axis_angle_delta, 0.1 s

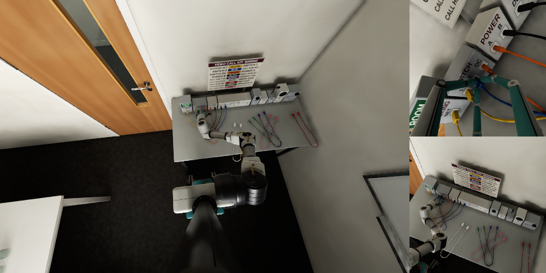R 741 -59 48, 84 -2 -54, -55 -2 -84, 13, tips 0 -8 197, 15 6 200, -14 6 200. Base. Camera 33 -13 1203, 36 -4 -93, -13 -99 0

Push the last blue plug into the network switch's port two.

position: -0.5 0.0 -0.2; rotation: 0.05 -1.00 -0.01 4.5; gripper: 2.5; thumb: 0.0 -0.8 0.1; index: 0.5 0.4 -0.1; middle: -0.5 0.4 -0.1
base: 0.0 0.0 0.0
